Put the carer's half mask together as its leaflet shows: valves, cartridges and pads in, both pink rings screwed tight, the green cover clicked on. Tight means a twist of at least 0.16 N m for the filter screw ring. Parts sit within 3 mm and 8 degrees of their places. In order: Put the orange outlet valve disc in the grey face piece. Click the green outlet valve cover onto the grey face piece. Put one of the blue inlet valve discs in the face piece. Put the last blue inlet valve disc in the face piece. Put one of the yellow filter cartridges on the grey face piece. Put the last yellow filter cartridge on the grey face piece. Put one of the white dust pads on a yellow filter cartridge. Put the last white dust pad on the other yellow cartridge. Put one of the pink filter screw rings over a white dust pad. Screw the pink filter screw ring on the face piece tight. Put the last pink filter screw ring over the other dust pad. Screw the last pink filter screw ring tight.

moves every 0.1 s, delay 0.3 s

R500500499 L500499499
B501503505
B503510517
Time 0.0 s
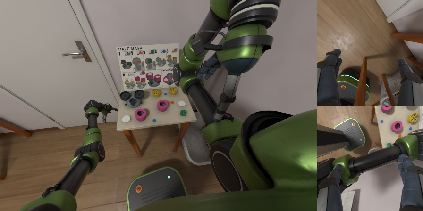C552 R534551300496600504504496600126t500425646i512574647m488574647e530572349 L394701376499600505564497577126t500575645i512426647m488426647e418636281

B506520534
B508529549
B510536561
B511541568
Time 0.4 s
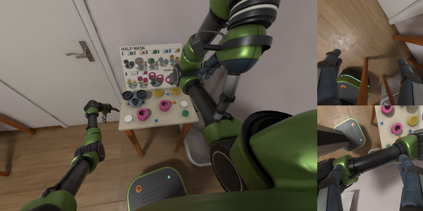C552 R533551300496600504504496600126t500425646i512574647m488574647e531572349 L393700376498600504564498577126t500575645i512426647m488426647e418636282

B511542571
B511540569
R502499497 B510536562
B508529550
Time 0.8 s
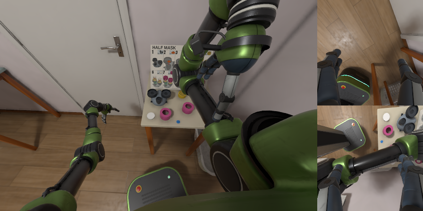C552 R533551300496600504504496600126t500425646i512574647m488574647e535572348 L394701376499600504564497577126t500575645i512426647m488426647e422635282

B505521535
B503510518
hold
L503498500
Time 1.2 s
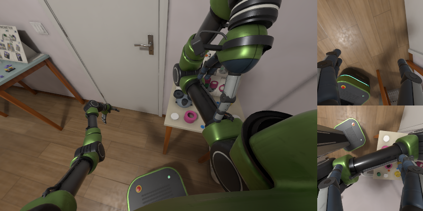C552 R534551299497600504504496600126t500425646i512574647m488574647e534572349 L395701376499600505564497577126t500575645i512426647m488426647e421636282

hold
hold
hold
hold
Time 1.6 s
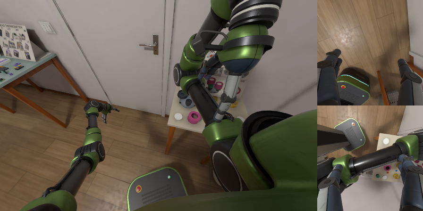C552 R534551300496600504504496600126t500425646i512574647m488574647e530572349 L394700376499600504564497577126t500575645i512426647m488426647e417636281

hold
hold
hold
hold
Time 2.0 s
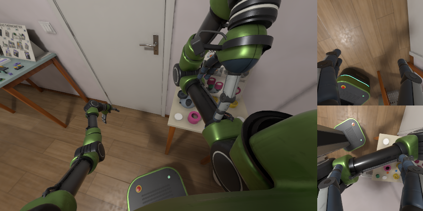C552 R534551300497600504504496600126t500425646i512574647m488574647e530572349 L394701376499600504564497577126t500575645i512426647m488426647e418636281

hold
R500498499 L500497499
R500494499e499497500 L500493499e499493502
R500488499e499491500 L500488499e499487502
R501482498e500484500 L500481499e499479502
R501476498e500478500 L501475499e499474502
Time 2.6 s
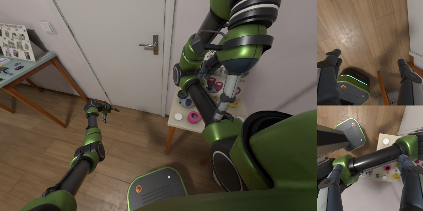C552 R534551300496600504504496600126t500425646i512574647m488574647e530572349 L394700376499600504564497577126t500575645i512426647m488426647e418636281

R501470498e500472500 L501469499e500471502
R500464499e499467500 L501464499e500470501
R500465499e499468500 L500465499e499469501
R500467499e499470500 L500467499e499469502
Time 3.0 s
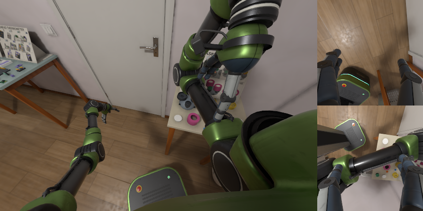C552 R534551299496600504504496600126t500425646i512574647m488574647e530573349 L394700376499600504564497577126t500575645i512426647m488426647e418637281

R500470499e500473500 L500470499e499469502
R501470499e500473500 L500470499e499469502
R501470499e500472500 L500469500e499469502
R501471499e500473500 L500470499e499469502
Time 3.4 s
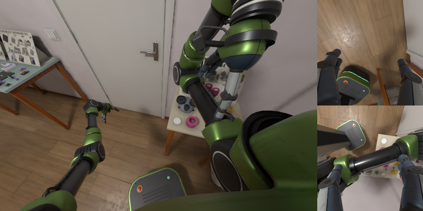C552 R534549300496600504504496600126t500425646i512574647m488574647e530571350 L394699376499600505564497577126t500575645i512426647m488426647e418637281

R500471499e499473500 L500469499e499469502
R500472499e499474500 L501471499e499469502
R500471499e499473500 L501470499e499469502
R500470498e499473500 L501470499e499469502
